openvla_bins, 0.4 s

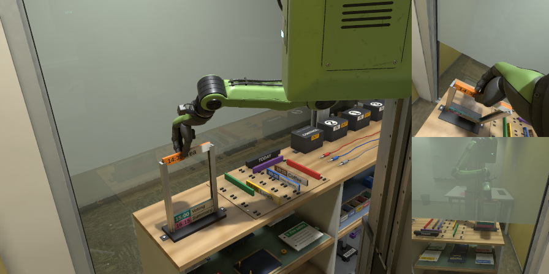R -66 42 1002, -6 94 35, -53 -32 78, 4, tips 15 37 124, 24 55 125, 6 56 125, -10 39 58. Base. Camera 698, -7 -91 -41

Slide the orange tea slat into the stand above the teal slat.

129 137 132 128 128 128 0 128 128 128 128 128 128 128 128 128 128 128 128 128 128 128
